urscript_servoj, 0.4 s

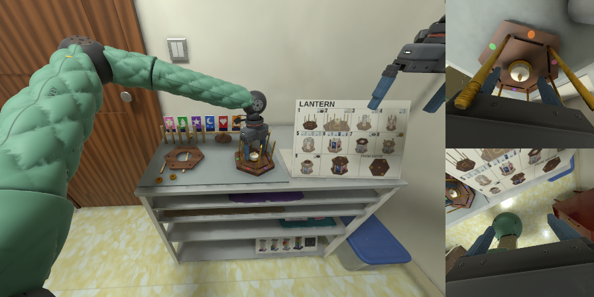R joints 129 67 -96 120 -62 107 -124, 561 -356 320, 0 0 -100, 0 -100 0, 110. L joints 113 26 -112 109 116 -68 -65, 663 -40 58, -14 -13 -98, 67 -75 0, 76. Torso joints 452. Base. Camera 147 11 447, 80 13 -59, 16 -99 0
servoj([2.2432, 1.1744, -1.6832, 2.0985, -1.0859, 1.8708, -2.1575]) # right
rq_move(0) # right
servoj([1.9714, 0.4539, -1.9555, 1.9038, 2.0257, -1.1813, -1.1325]) # left
rq_move(78) # left
set_torso([0.452])
set_base([0.000, 0.000, 0.0000])

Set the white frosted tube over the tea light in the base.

servoj([2.0682, 0.4565, -1.9092, 1.8626, 2.0963, -1.2900, -1.1570]) # left
set_base([0.000, 0.000, -0.0003])
